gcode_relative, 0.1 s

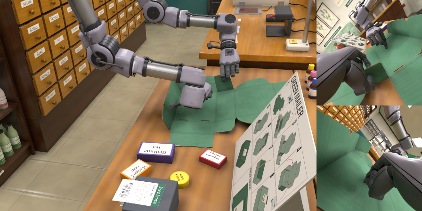R 417 -15 857, 19 45 -87, -12 89 43, 0, tips 21 44 80, 20 38 120, 5 44 75, -11 40 66, -27 38 60. L 505 110 893, 8 -29 -95, 0 96 -29, 5, tips 16 -29 108, 22 -55 109, 5 -44 74, -11 -40 67, -27 -37 59. Base. Camera 525 -1147 1504, -21 84 -49, 98 20 -6

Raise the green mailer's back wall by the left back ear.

T2 G91 G1 X-1.0 Y-0.2 Z0.5 A0.1 B0.0 C0.5 S2.7
T2 M100 (index) -0.1 1.4 0.1
